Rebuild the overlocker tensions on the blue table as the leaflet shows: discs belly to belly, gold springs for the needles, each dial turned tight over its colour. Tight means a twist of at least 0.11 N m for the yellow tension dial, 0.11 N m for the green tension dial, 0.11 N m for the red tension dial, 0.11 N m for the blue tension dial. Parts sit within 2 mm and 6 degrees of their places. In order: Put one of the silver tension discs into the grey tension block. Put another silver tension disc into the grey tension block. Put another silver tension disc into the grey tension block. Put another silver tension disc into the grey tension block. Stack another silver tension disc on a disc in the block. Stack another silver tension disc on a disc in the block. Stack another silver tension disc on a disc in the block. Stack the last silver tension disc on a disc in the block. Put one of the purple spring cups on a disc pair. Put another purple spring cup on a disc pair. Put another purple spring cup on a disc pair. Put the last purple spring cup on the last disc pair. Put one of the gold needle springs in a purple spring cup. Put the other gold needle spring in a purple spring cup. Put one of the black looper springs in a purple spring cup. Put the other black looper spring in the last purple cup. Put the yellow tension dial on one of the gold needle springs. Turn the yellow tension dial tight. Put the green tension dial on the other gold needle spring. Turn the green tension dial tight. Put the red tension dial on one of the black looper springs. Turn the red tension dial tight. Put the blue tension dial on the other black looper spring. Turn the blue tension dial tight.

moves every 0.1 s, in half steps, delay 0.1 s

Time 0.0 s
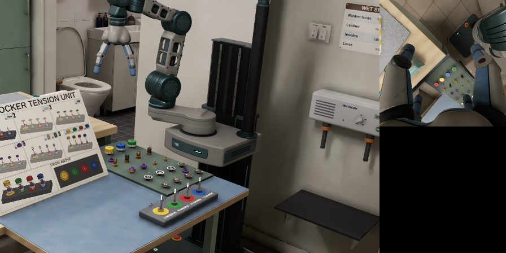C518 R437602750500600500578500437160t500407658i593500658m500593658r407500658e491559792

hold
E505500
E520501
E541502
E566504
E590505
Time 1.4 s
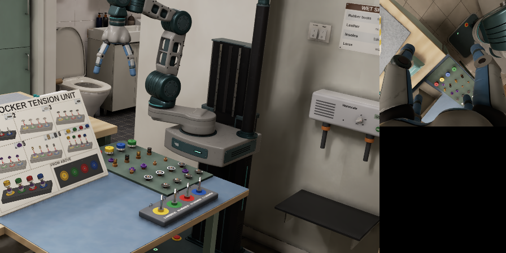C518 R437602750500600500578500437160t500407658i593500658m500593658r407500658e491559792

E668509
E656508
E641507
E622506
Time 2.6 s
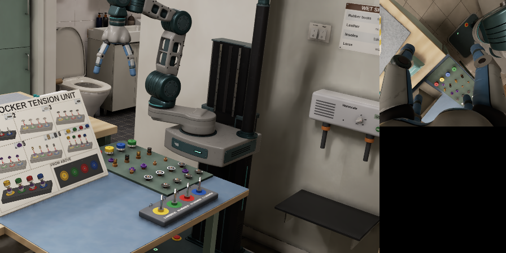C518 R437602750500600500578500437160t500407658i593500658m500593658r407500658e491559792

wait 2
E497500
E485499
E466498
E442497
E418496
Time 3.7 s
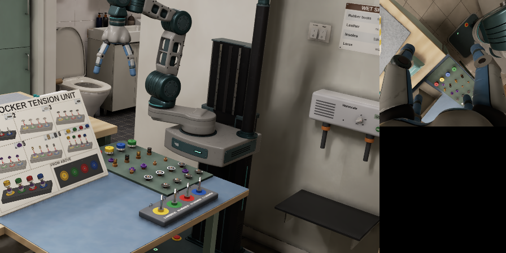C518 R437602750500600500578500437160t500407658i593500658m500593658r407500658e491559792

E331492
E323492
E319491
E319492
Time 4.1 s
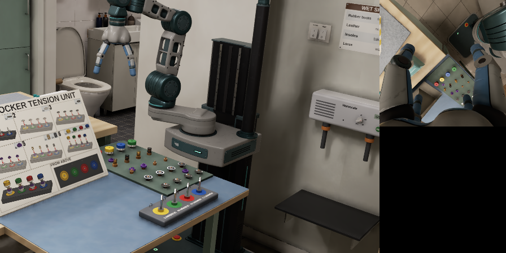C518 R437602750500600500578500437160t500407658i593500658m500593658r407500658e491559792

E323492
E331492
E343492
E358493
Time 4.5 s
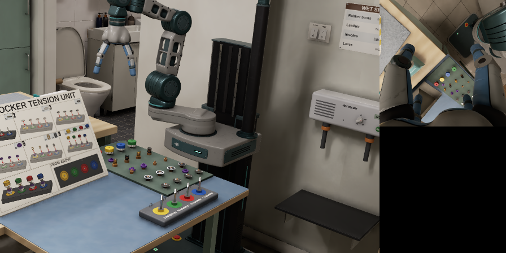C518 R437602750500600500578500437160t500407658i593500658m500593658r407500658e491559792

E376494
E396495
E419496
E444497
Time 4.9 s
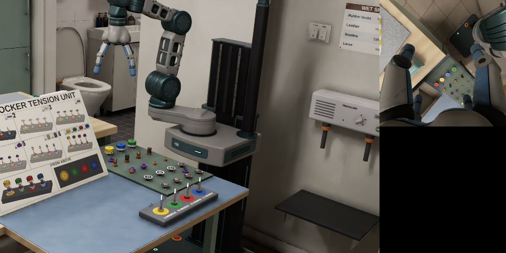C518 R437602750500600500578500437160t500407658i593500658m500593658r407500658e491559792

hold
hold
hold
hold
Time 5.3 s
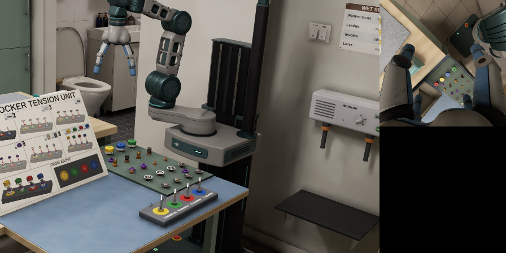C518 R437602750500600500578500437160t500407658i593500658m500593658r407500658e491559792

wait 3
R500498500
R500488500e500488500
R500472500e500472500
R500458500e500460500
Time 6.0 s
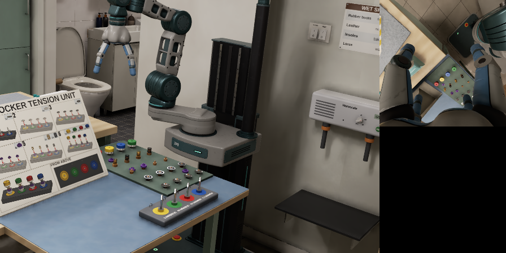C518 R437600750500600500578500437160t500407658i593500658m500593658r407500658e491557792

R500450500e498456499
R500450500e498456499
R500460500e500456500
R500476500e503466502
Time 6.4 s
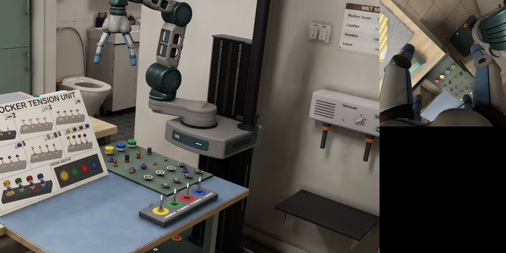C518 R437590750500600500578500437160t500407658i593500658m500593658r407500658e491548792

hold
hold
hold
hold
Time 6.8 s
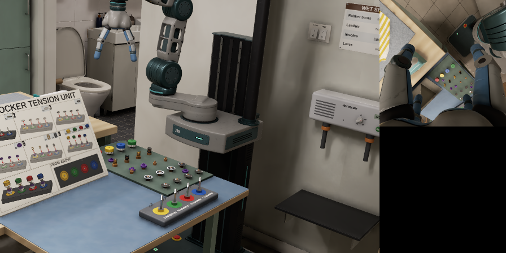C518 R437588750500600500578500437160t500407658i593500658m500593658r407500658e491545792

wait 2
B500500495
B501500485
B502500473
B502500463
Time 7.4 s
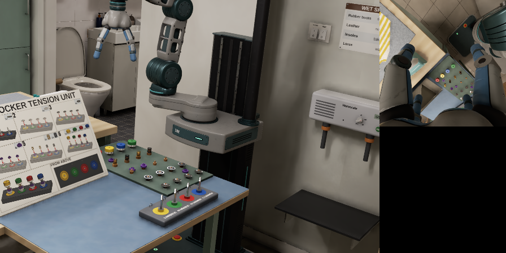C518 R436588752500600500576500435160t500407658i593500658m500593658r407500658e491545793

R499500502 B502500455
B503500447
B503500439
R500500500 B504500433
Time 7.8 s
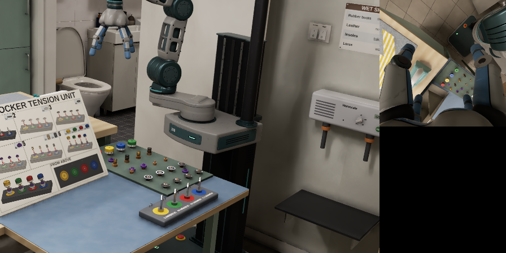C518 R431588766500600500566500425160t500407658i593500658m500593658r407500658e492545799

B504500428
B504500424
B504500421
B504500420
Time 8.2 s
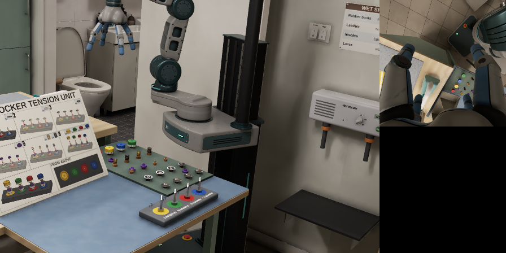C518 R429588787500600500548500412160t500407658i593500658m500593658r407500658e495545806

B504500421
B505500423
B505500426
B504500431
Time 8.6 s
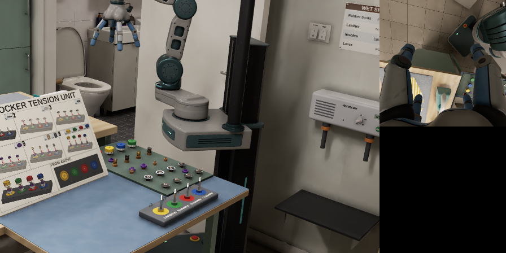C518 R431588810500600500526500403160t500407658i593500658m500593658r407500658e500545813

B503500437
B503500444
B503500453
B502500462
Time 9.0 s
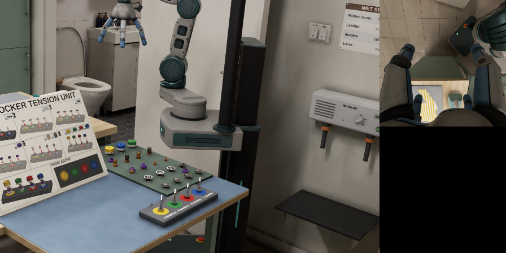C518 R436588827500600500507500400160t500407658i593500658m500593658r407500658e504545817

B501500472
B501500482
R500500498
B494500502
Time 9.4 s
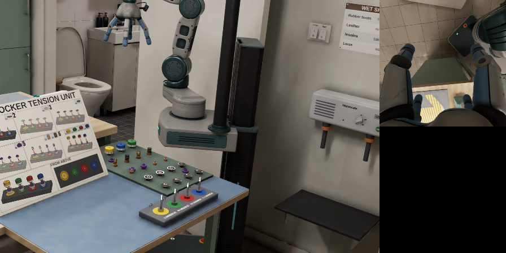C518 R439588834500600500500500400160t500407658i593500658m500593658r407500658e506546818

R499500498 B482500511
B469499519
B457499526
B448498529
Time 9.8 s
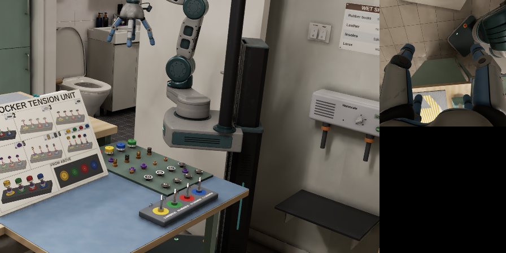C518 R447588830500600500503500400160t500407658i593500658m500593658r407500658e516545817

R502498500 B442498532
B439498534
B439498532
B443498531
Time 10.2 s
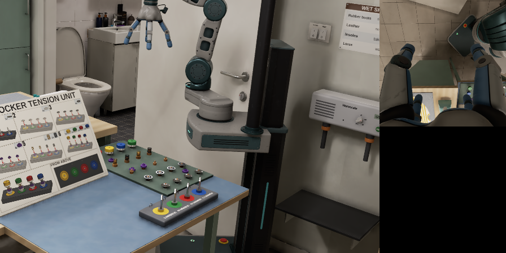C518 R468588823500600500513500401160t500407658i593500658m500593658r407500658e539545817

B449498527
B459499521
B471499514
R496502502 B484500507
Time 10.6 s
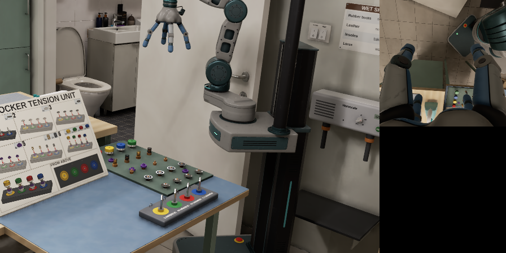C518 R486588820500600500521500402160t500407658i593500658m500593658r407500658e555546819

R496502500 B496500505
B505500510
B511500523
B517500537
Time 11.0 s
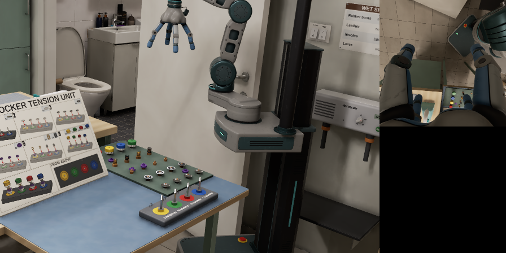C518 R486588818500600500523500403160t500407658i593500658m500593658r407500658e553546818

R498500498 B522501548
B526501558
B529501565
R500500498 B532502570
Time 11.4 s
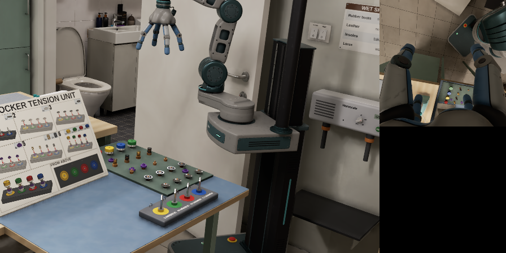C518 R473588800500600500538500407160t500407658i593500658m500593658r407500658e538545809

B534502575
B536502577
B536502578
B535503577
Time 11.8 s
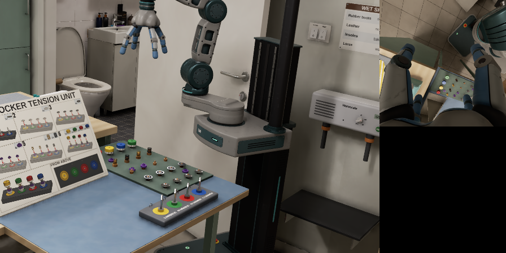C518 R459588770500600500557500418160t500407658i593500658m500593658r407500658e520545793

B533502573
B530502565
B527502558
B523501550
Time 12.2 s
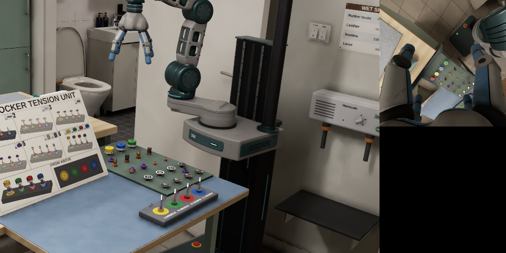C518 R452588739500600500574500432160t500407658i593500658m500593658r407500658e507545776

B518501537
B513501526
B507501515
R500500503
